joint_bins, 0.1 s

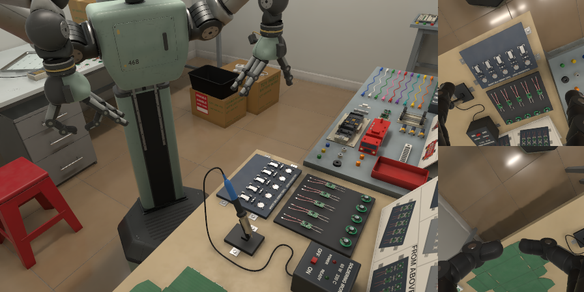R joints 148 42 -130 113 -78 37 61, 464 -264 313, 1 0 -100, 1 100 0, 16, tips 0 -18 129, 23 99 133, 0 16 131, -23 99 133. L joints 145 42 -126 112 -79 37 62, 467 254 311, 1 -1 -100, -1 100 -1, 126, tips 0 76 145, 23 -101 131, 0 -74 147, -23 -101 131. Torso joints 687. Base. Camera 1193 -240 711, -75 34 -57, 44 90 -4

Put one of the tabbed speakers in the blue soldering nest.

128 128 128 128 128 128 128 32 128 128 128 128 128 128 128 128 128 128 128 128 128 128 128 128 128 128 128 255 128 128 128 128 128 128 128 128 128 128 128 128 128 144 125 137
